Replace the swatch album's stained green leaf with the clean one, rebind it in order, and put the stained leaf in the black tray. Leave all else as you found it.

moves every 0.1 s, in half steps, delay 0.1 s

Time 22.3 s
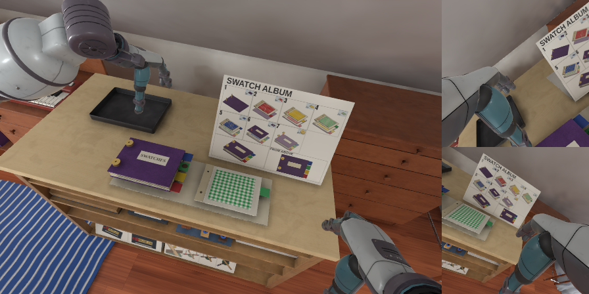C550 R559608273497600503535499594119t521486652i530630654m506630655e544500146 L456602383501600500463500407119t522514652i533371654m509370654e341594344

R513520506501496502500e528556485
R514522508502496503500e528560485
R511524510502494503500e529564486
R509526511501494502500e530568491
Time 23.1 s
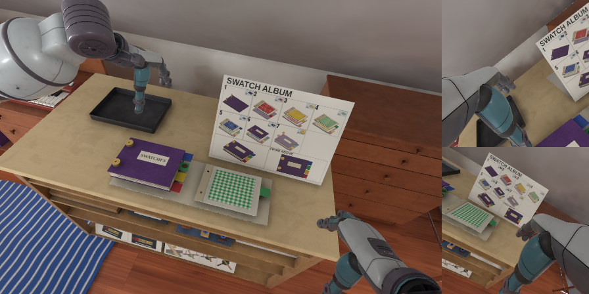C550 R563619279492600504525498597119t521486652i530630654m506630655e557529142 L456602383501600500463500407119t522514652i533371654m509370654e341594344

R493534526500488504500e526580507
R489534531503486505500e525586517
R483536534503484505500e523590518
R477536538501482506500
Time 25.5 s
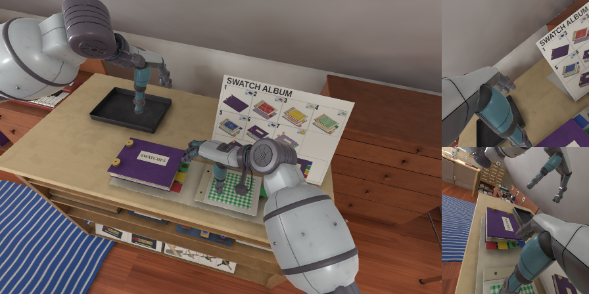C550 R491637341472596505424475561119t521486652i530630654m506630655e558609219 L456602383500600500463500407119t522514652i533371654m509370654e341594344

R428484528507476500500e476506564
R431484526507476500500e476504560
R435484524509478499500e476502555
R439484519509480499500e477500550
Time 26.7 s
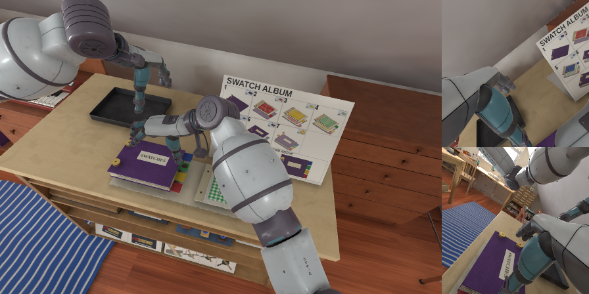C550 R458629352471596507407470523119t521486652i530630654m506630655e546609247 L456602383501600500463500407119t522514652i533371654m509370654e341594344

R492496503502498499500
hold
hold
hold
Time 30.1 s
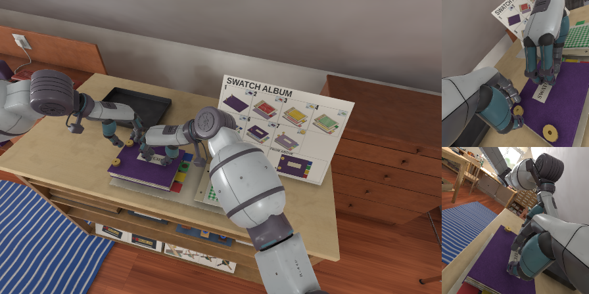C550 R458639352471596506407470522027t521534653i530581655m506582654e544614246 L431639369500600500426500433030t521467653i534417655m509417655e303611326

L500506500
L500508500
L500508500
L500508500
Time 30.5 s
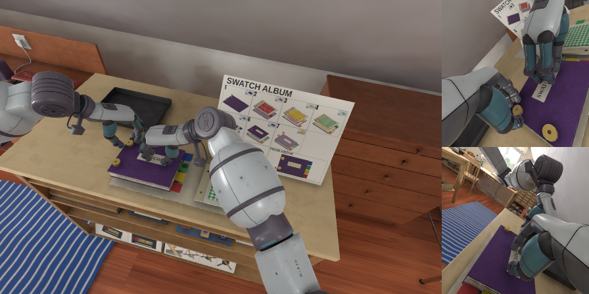C550 R458639352471596506407470522027t521534653i530581655m506582654e544614246 L431641369500600500426500433030t521467653i534417655m509417655e303612326

L500508500
L500508500
L500508500e497496499
L502506499
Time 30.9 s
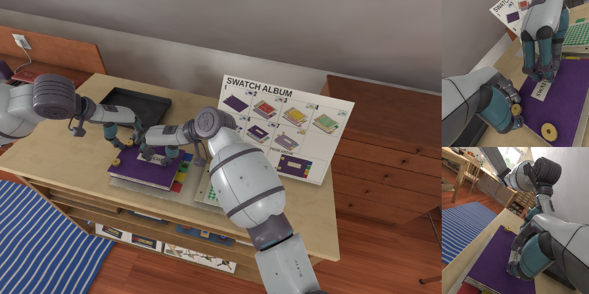C550 R458639352471596506407470522027t521534653i530581655m506582654e544614246 L431642369500600500426500433030t521467653i534417655m509417655e303612325

L500500500
hold
hold
hold
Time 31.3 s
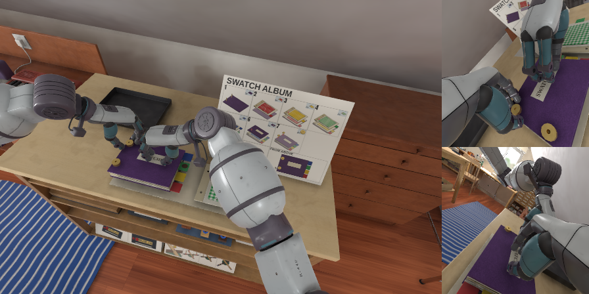C550 R458639352471596506407470522027t521534653i530581655m506582654e544614246 L431642369500600500426500433030t521467653i534417655m509417655e303612325

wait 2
R500504500 L500500500500536500500
R500508500 L502502499500572500500e477450512
L501502502499582498500e478416525
L498502504497578499500e496424528
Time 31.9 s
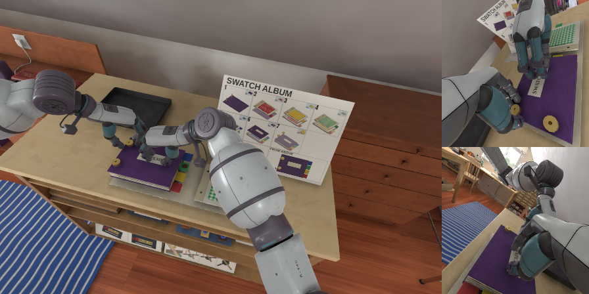C550 R458639352471596506407471522026t521535653i530581655m506582654e544614246 L432642369499600501408500462030t521467653i533417655m509417655e300602328

Rt501500500 L498500504497576499500
L501500502497580499500
L501500502497582499500
L501500502498588501500e568500530
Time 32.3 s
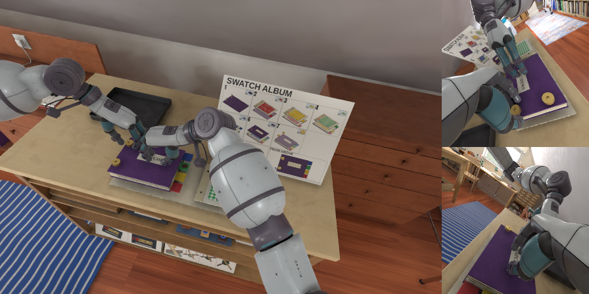C550 R458639352471596506407471522026t521535653i530581655m506582654e544614246 L431642369500600501402500520030t521467653i534417655m509417655e307599333

Rt501499501 L501500502498594501500
L503500501498598501500
L503500501499598503500t500498500i500501500m500501500e604488534
Rt500498500 L503500501500600504500t500494500i500505500m500505500
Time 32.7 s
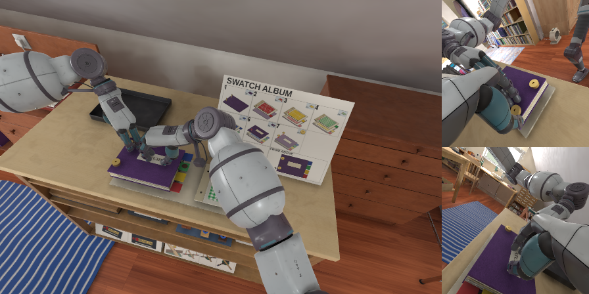C550 R458639352471596506407471522026t522536653i530581655m506582654e544614246 L431642369502600501439501579030t521467653i534417655m509417655e325598340

L501500502500598504500t500494500i500508500m500508500e597460531
L503500501499570506500t500494500i500506500m500505500e567454524
Rt500497501 L501500502t500500499i500506500m500506500
L500500500499506503500t500496498i500501499m500501499
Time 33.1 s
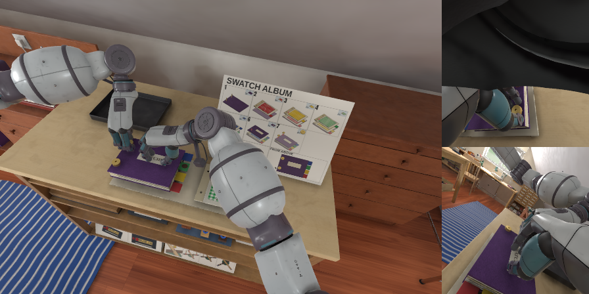C550 R459639352471596506407471522025t522536653i530581655m506582654e544614246 L432642369501600500493500600019t522463654i534424655m509424655e339591344

Lt500491497i499503498m500503498
Rt500497501 Lt501487497i499503498m500503498
Lt500492499i500501500m500502499
Rt500497500 Lt500491498i500502500m500503499
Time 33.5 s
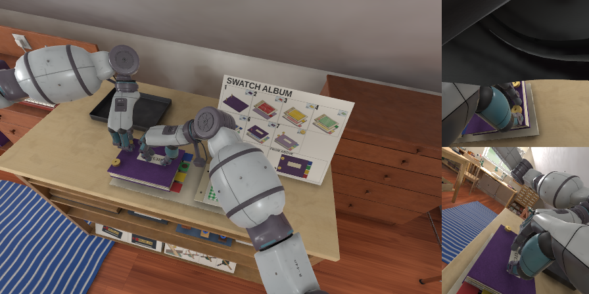C550 R458639352471596506407471522026t522535653i530581655m506582654e544614246 L432642369500600500493500600017t522462653i533425654m509424654e339591344

Rt500496500 L501500497500468500500t500490497i500503499m500504498
R500506500 L501502497500424500500t501489497i499504499m500505498e427510484
Rt499496501 L500502500500398500500t501488497i499505499
L498500501501390497500i499504499
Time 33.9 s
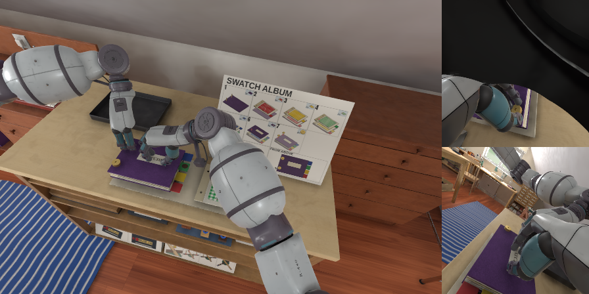C550 R458639352471596506407471522027t522534653i530581655m506582654e544614246 L432642369498600500440499580015t521461653i534426654m509425654e327593341

L498500501501394497500e388504464
L500502500500400496500
L500502500501408494500
L500500500502418496500e431488472
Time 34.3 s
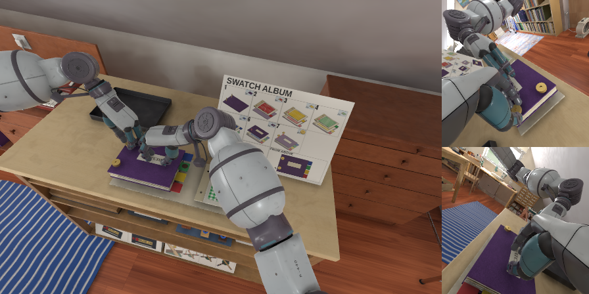C550 R458639352471596506407471522027t521535653i530581655m506582654e544614246 L432642369498600500404499528015t521461653i534426654m509425654e307593335

L500502500501422497500
L500502500501424497500
L500502500502426496500e472508482
L501502502502428496500
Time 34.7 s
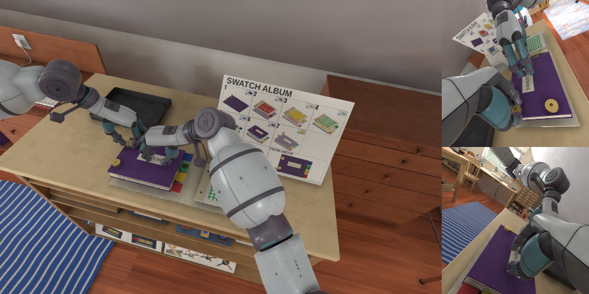C550 R458639352471596506407471522026t521535653i530581655m506582654e544614246 L432642369499600499404499471015t521460653i534426654m509425654e298591331

L501502502502426499500
L501502502502422499500t503489497i499505498
L501502502503420501500
L501500502503412501500e548524517
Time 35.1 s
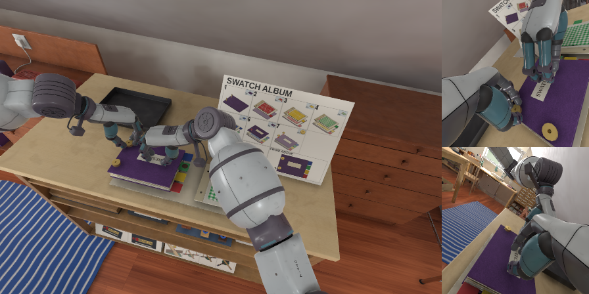C550 R458639352471596506407471522027t521535653i530581655m506582654e544614246 L432642369500600499442499418015t522460653i534425654m509425654e301596331

L501500502501402502500
L501500502501396502500e593532529
L502500503502392503500
Rt499496500 L501498502503412505500
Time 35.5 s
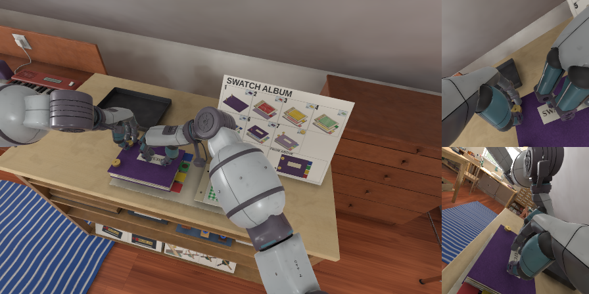C550 R458639352471596506407471522026t521535653i530581655m506582654e544614246 L432642369502600499507498400015t522460653i534425654m509425654e318603336

L501498502503440505500e571516515
L501498502502456503500e552494515
L501498502501460502500e539448528
L501500502501460502500e533406538
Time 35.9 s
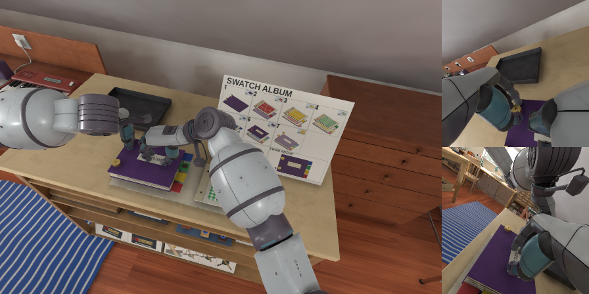C550 R458639352471596506407471522027t521534653i530581655m506582654e544614246 L432642369501600500544499410015t522460653i534425654m509425654e330601340

L499498503499464503500t501493498i499504499m500503499e530404533
L498498504t500498500i500501500m500501500e516434518
L498498504499510503500t500501500i500499500m500499500e494464506
Rt499496501 L497500502498554501500e447466495
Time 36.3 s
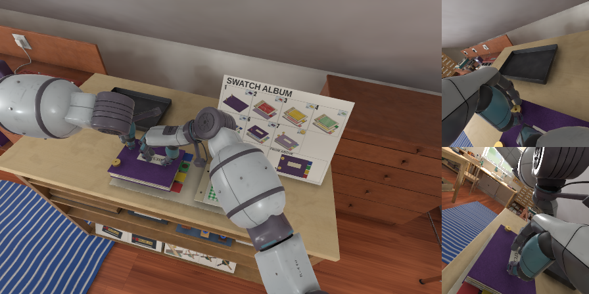C550 R458639352471596506407470522026t521535653i530581655m506582654e544614246 L432642369500600500554500416017t522462653i534425654m509424654e333586344

L498502501500590500500i500498500m500498500
L498500501499606498500t500500499e390468474
Rt499496501 L498502501499608498500t499502500i500496500m500496500
L498500501498606497500t499504500i500495500m500494500e397478463
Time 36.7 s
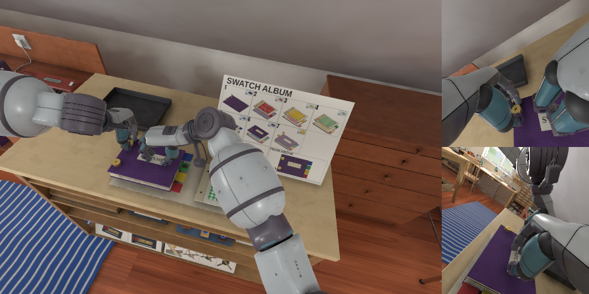C550 R458639352471596506407471522027t521534653i530581655m506582654e544614246 L432642369498600500484500401022t522464653i534422654m509422654e313579340

L498500501498600497500t499504500i500495500m500495500
L498500501500588496500e433478471
L500502500498578497500t500501500
L500500500498574497500
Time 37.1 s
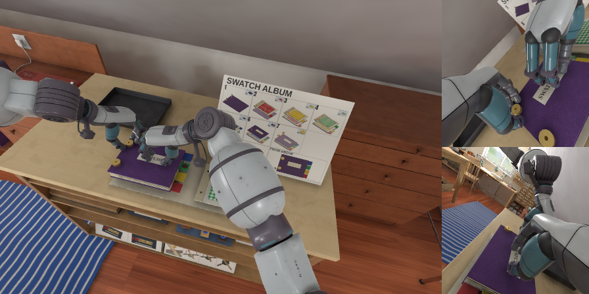C550 R458639352471596506407471522027t521534653i530581655m506582654e544614246 L432642369498600501426499433030t522468653i534417654m509417654e300574335

Rt500497501 L501500502498570497500
L498500504498566497500
L499500503498564497500
L502500503498564497500e517504508
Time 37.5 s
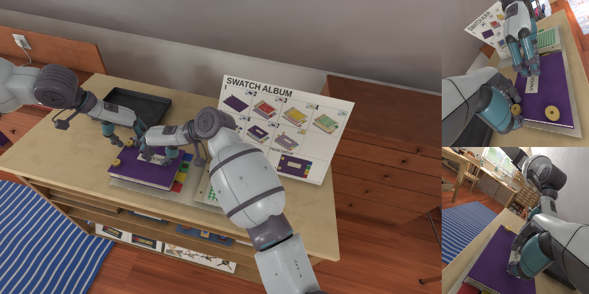C550 R458639352471596506407471522027t521534653i530581655m506582654e544614246 L432642369499600501403500478030t522468653i534417654m509417654e298573334

L504500502497564499500e525522510
L503500501497566499500e534554509
L503502501497572499500e550578511
L501502502498584501500e571584515
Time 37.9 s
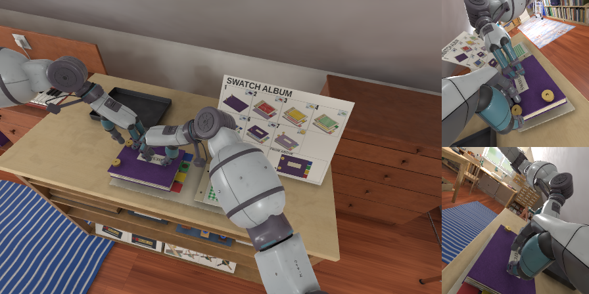C550 R458639352471596506407471522027t521535653i530581655m506582654e544614246 L432642369500600500404500528030t522468653i534417654m509417654e305583336

L501502502498596501500
L503502501498604501500
L503500501499606503500t500498500m500502500
L503500501500608504500t500494500i500504500m500505500e614486532
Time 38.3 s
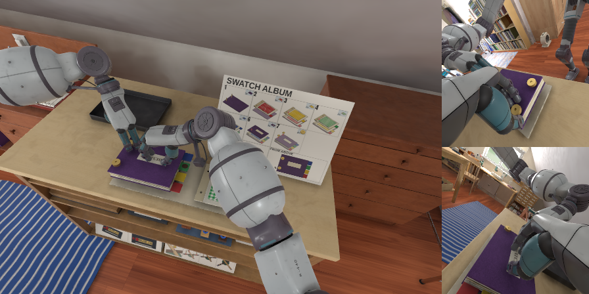C550 R458639352471596506407471522027t522535653i530581655m506582654e544614246 L432642369501600500458500591029t522467653i534417654m509418654e325591341

L503500501500600504500t500491500i500508500m500508500
L504498502499560503500t500494500i500510500m500505500
Lt499501500i500504500m500505500
Lt499499499i500499500m500501500
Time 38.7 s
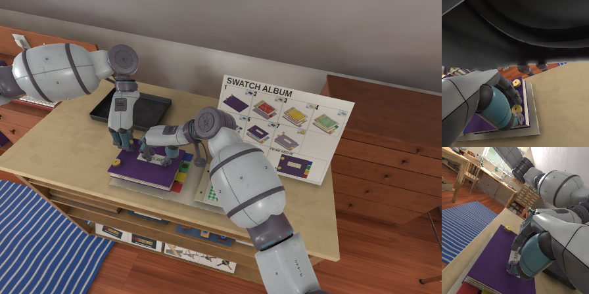C550 R458639352471596506407471522026t522535653i530581655m506582654e544614246 L432642369501600500493500600019t522463654i534424655m509423655e339589344

Lt499493498i499501499m500503499
Rt499496500 Lt500488497i499504499m500504498
Lt500491498i499503499m500503498
L500500500500490500500t500491498i499503499m500504498
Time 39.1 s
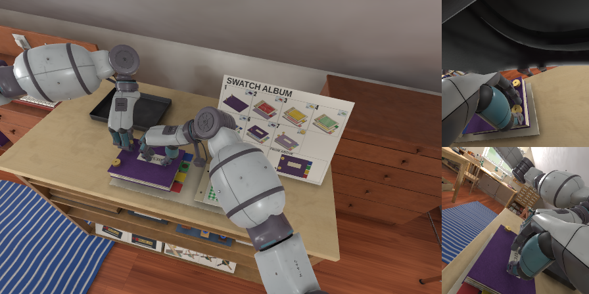C550 R458639352471596506407471522027t521535653i530581655m506582654e544614246 L432642370500600500493500600017t522462653i534424654m509424655e339589345

L500502500500452500500e455504493
L499502498500412500500t501491498m499505498
Rt499496501 L499500498500394500500t501490497i500503499e393510472
L499500498501392497500t502488497i500504499m499505498
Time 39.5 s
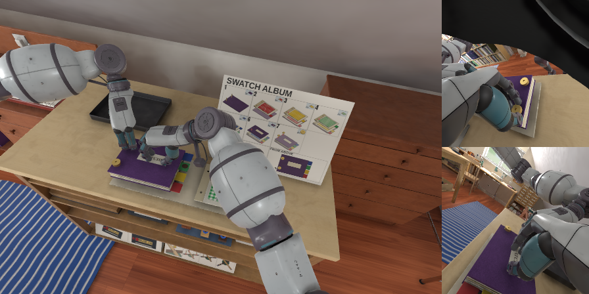C550 R458639352471596506407471522027t521534653i530581655m506582654e544614246 L432642369498600501442499581017t521461653i533425654m509424654e324590341

L500502500500398496500t503487497m500505498e395500464
L499502498500404496500i499504499e404480468
L499502498501412497500
Rt499497501 L501502497502422496500i499505499e437480475
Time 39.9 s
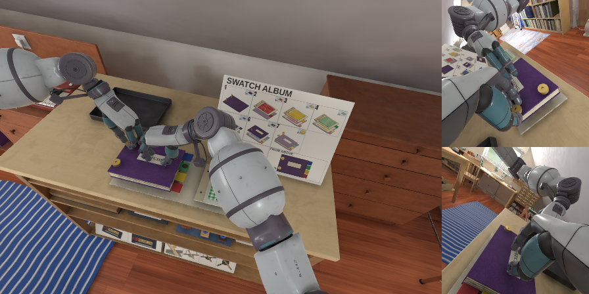C550 R458639352471596506407471522027t521534653i530581655m506582654e544614246 L432642370498600500402498522015t521460653i534425654m509425654e305587335

L502502499502428496500
L500502500501430497500e463480486
L500502500501432497500e476478491
L502502499502434499500
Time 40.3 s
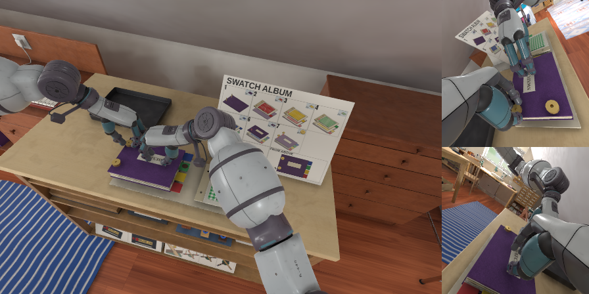C550 R458639352471596506407471522027t521534653i530581655m506582654e544614246 L432642369499600499405499469015t521460653i534425654m509425654e298582333

L502502499502432499500
L500502500502428499500
L500502500503426501500
Rt500497500 L501502502503420501500e541516517
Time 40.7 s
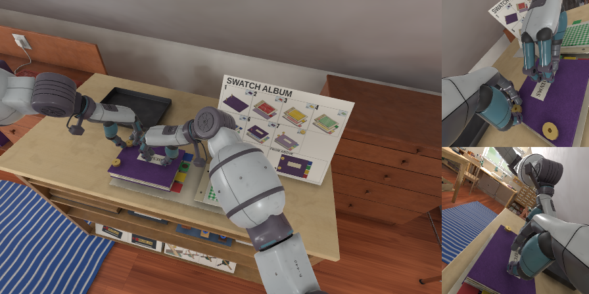C550 R458639352471596506407471522027t521534653i530581655m506582654e544614246 L432642369500600499434499425015t521460653i534425654m509425654e300585333

L503502501503410501500t504489497i498506498m500505498
L501500502502400503500e584524533
L501500502502394503500
L501500502502402503500e603526530
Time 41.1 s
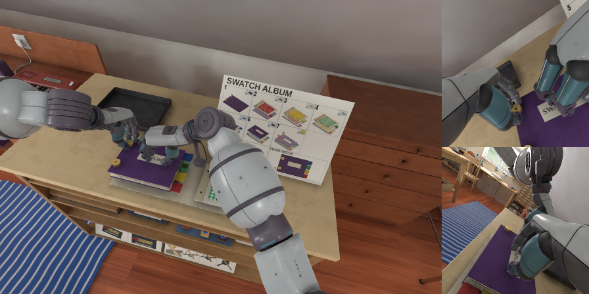C550 R458639352471596506407471522027t521535653i530581655m506582654e544614246 L432642369502600499501499400015t522460653i534424654m509425654e315590339

L501500502502424503500
L501500502501440506500
L501500502500444504500e567492517
L499500503500456504500t501493498i499503499m500502499e549452521
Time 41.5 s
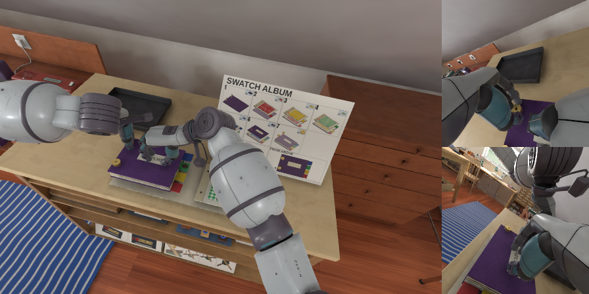C550 R458639352471596506407471522027t521534653i530581655m506582654e544614246 L432642369502600499550499413015t522460653i534424654m509426654e331593342

L499500503500478504500t500499500i500501500m500501500e522448517
Rt499497501 L499500503501516502500t500501500i500499500m500499500
L497500502501564502500e439464493
L497500502498596501500t500501500i500499500m500499500
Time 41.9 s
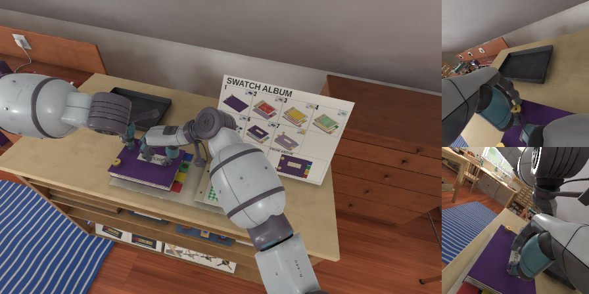C550 R458639352471596506407471522026t521535653i530581655m506582654e544614246 L432642369500600500538500408018t522463653i534423655m509425654e328584343

L498500501498606501500i500499500m500498500e390464474
L498502501499606498500t500504500i500495500m500495500
Rt500497501 L498500501498604497500t499505499i500493499m500493500e400478464
L498500501498598497500t499504500i500494500
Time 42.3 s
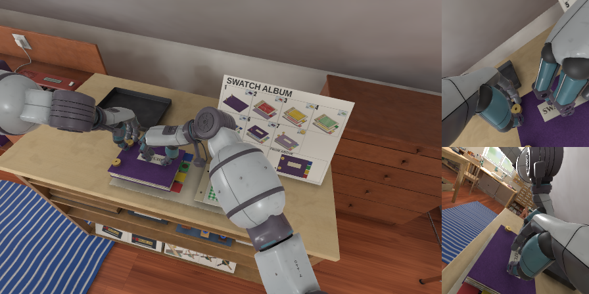C550 R458639352471596506407471522027t521535653i530581655m506582654e544614246 L432642369498600500461499408026t522466653i534419654m509420654e307577338

L498500501500586496500t499501500i500497500m500497501
L498500501497576495500i500500501e457482480
L499500503498572497500
L501500502498568497500i500501500
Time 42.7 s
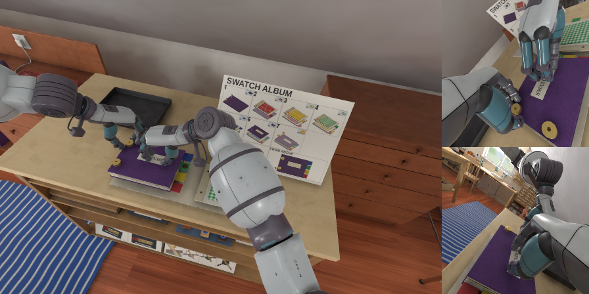C550 R458639352471596506407471522027t521534654i530581655m506582654e544614246 L432642369499600501416499446030t521467653i534416655m509417655e298574334

L498504501496564498500
L499500503497564499500
L502500503499564498500
Rt500497500 L502500503499566498500
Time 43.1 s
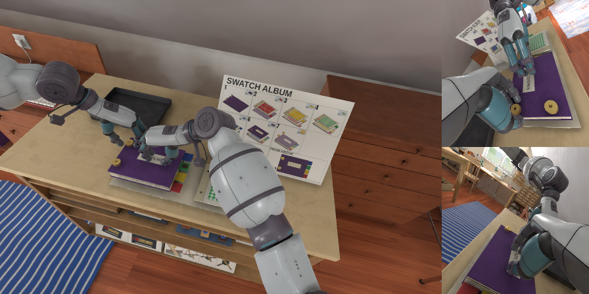C550 R458639352471596506407471522027t521535654i530581655m506582654e544614246 L432642369500600501400500498030t521467653i534417655m509417655e299574335

L501502502497566499500e534556509
L503500501497574499500e555582513
L500504500497586502500e577582518
L501502502499596503500
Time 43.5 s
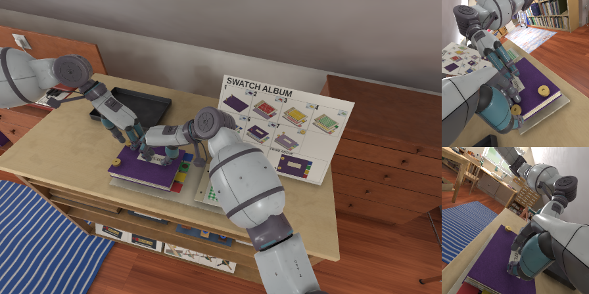C550 R458639352472596506407471522027t521534653i530581655m506582654e544614246 L431642369501600501412500547030t521467653i534417655m509417655e310588337

L503502501499604503500
L503500501498608504500t500497500i500503500m500503500e616494534
L503500501498608504500t500493500i500506500m500507500
L504498502499592503500t500490500i500509500m500505500e597482524
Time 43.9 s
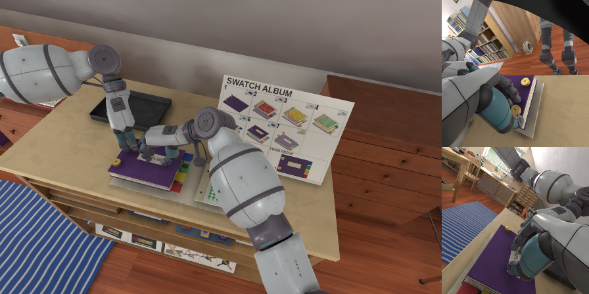C550 R458639352471596506407471522027t522534653i530581655m506582654e544614246 L432642369502600500471500596025t522464653i534419655m509420655e332590343

L503500501500550504500t500495500i500505500m500506500
L502500499500516504500t499501500i500505500m500505500
Lt499495498i500501499m500502499
Lt500490497i499503499m500503498
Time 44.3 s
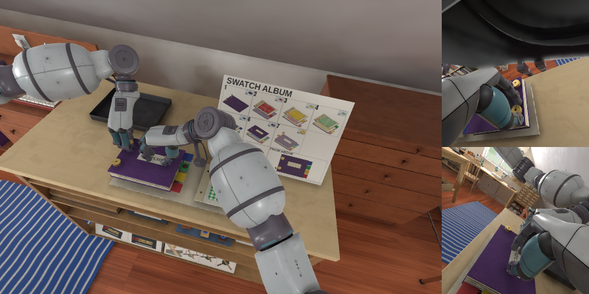C550 R458639352471596506407471522027t521534653i530581655m506582654e544614246 L432642369501600500494500600018t522463654i534426654m509424655e339588345

Rt500497501 Lt500489497i499501499m500501498
Lt500489497i499502499m500503498
L500500500500484500500t500488497i499503499m500504498
L501500497500442500500t500487496i500504498m500505498
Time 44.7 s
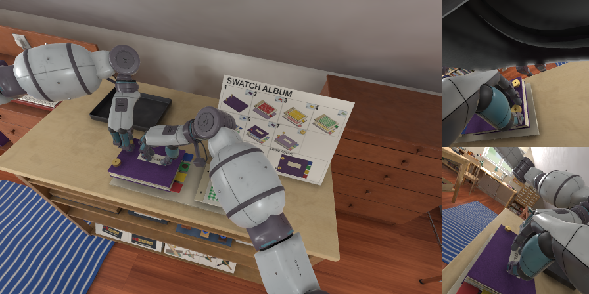C550 R458639352471596506407471522026t522535653i530581655m506582654e544614246 L432642370500600500489500599017t522461653i533425654m509423654e338588344

L501500497500406500500t500488497i500504499e409512479
L499500498499392498500t501487497
L499500498501392497500e390504467
L500500500501398497500m500505498
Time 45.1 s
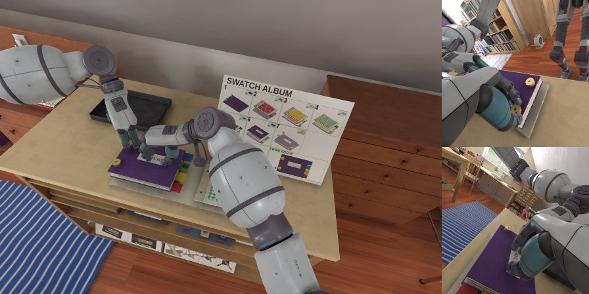C550 R458639352471596506407471522027t522534654i530581655m506582654e544614246 L432642369498600500424498565016t520461653i534426654m509424654e318590339

Rt499497500 L500500500500406496500t503487496i499504499e407478468
L500500500501416494500
L500500500502424496500
L500500500502426496500e452482480
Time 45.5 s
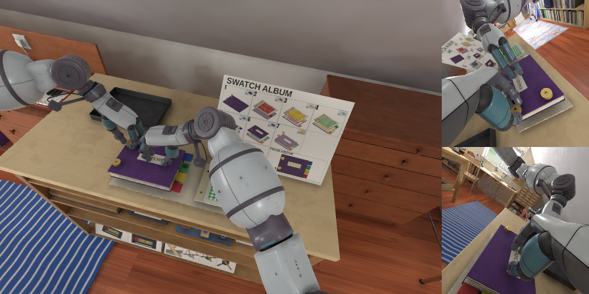C550 R458639352471596506407471522027t521534653i530581655m506582654e544614246 L432642369498600500400498505015t521460653i534426654m509424654e302586334

L500500500502430496500e463476486
L500500500501434497500e479478492
L500500500502434499500
Rt500498501 L500500500503430501500t503488497m499506498
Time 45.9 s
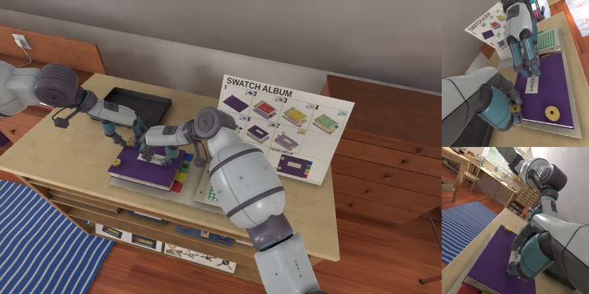C550 R458639352471596506407471522027t521534653i530581655m506582654e544614246 L432642369500600499411499455015t521460653i534425654m509423654e297582332

L501500502502428499500
L501500502502426499500e525518510
L499500503501416502500
L501500502502406503500e567520529
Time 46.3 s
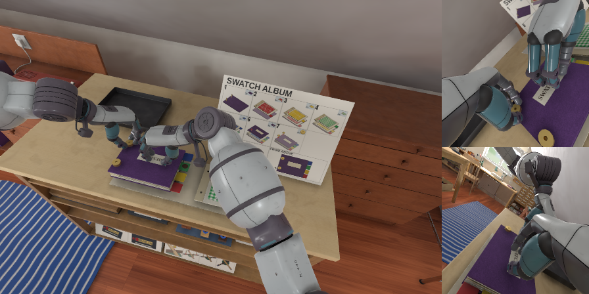C550 R458639352471596506407471522027t521534653i530581655m506582654e544614246 L432642369501600499450499414015t522460653i534425654m508424654e303586334

L501500502502400503500t503489497i498506498
L499498503502394503500e604526534
L499498503502406503500
L499498503503428505500
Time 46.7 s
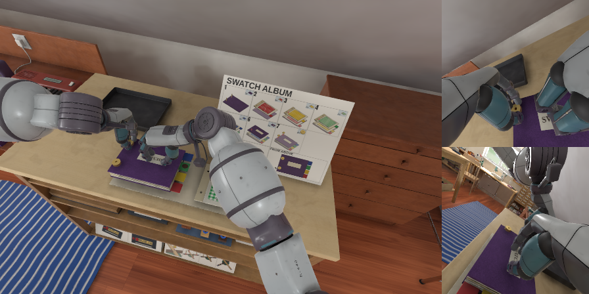C550 R459639352471596506407471522026t521535653i530581655m506582654e544614246 L432642369502600499521499402015t523460653i533425654m508425654e321592340

L499498503501440506500e570514513
L499498503500444504500t501488497m500503499e561478519
Rt500496500 L499498503499460503500t500494498i500503499m500501499e542450521
Lt501500500i500499500m500499500e518454514
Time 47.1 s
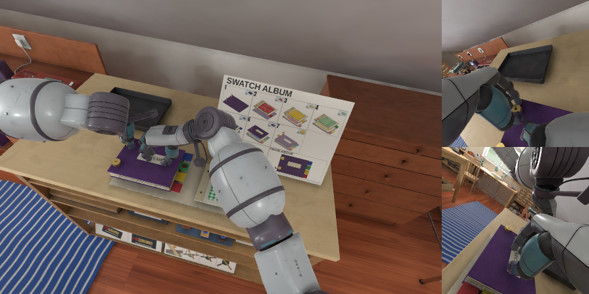C550 R458639352471596506407471522026t521535653i530581655m506582654e544614246 L432642369501600500557499418015t522460653i534425654m508425654e333589343

L498498501499526503500t501501500
L497498502501574502500t501501500e431462491
Rt499495501 L497500499500600500500t500501500i500499500m500499500
L497500499499608498500t499501500i500498500m500498500e389470470
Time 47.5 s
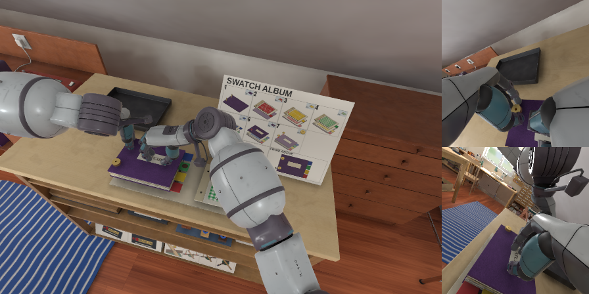C550 R458639352471596506407471522027t521534653i530581655m506582654e544614246 L432642369499600500506500400020t524463653i534422655m508423654e322582342

L498502501499608498500t499504500i500494500m500494500
Rt500496501 L498502501498604497500t498505500i500494500e407478464
L499500498498594497500t498504500i500496500
L500500500500584496500t499501500m501498501e445480476
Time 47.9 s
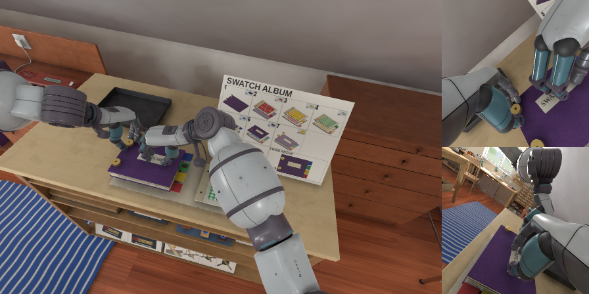C550 R458639352471596506407471522027t521534653i530581655m506582654e544614246 L432642369498600500443499418030t522467653i534417655m508418654e303576336

L500502500498576497500
Rt501496501 L499500503496570498500
L499500503496568498500
Rt501497501 L499500503498566497500
